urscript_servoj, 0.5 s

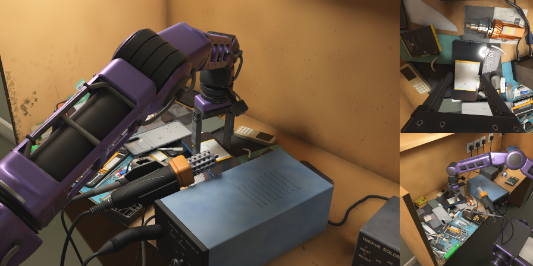R joints -3 66 28 52 -25 64 -46, 669 191 823, 1 7 -100, -95 31 1, 67. Torso joints 79. Camera -68 -455 1493, 62 57 -54, 68 -73 1
servoj([-0.0557, 1.1598, 0.4956, 0.9119, -0.4336, 1.1244, -0.8013])
rq_move(42)
set_torso([0.079])

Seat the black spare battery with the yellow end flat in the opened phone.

servoj([-0.0475, 1.1267, 0.4760, 0.9005, -0.4021, 1.1398, -0.6948])
